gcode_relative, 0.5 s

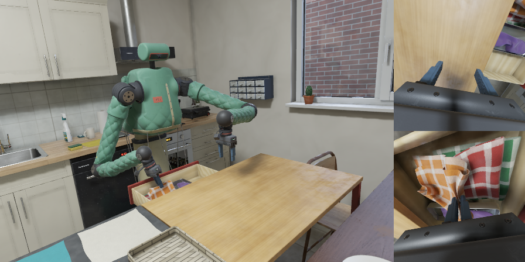R 484 -279 100, 25 24 -94, -97 0 -26, 7. L 764 -14 259, 0 0 -100, -100 0 0, 76. Base. Camera 1664 -899 707, -77 60 -23, 63 78 -8

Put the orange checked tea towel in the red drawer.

T1 G91 G1 X-15.8 Y-0.4 Z-19.4 A-0.5 B11.8 C-0.2 S5.8
T2 G91 G1 X0.2 Y-0.6 Z-0.1
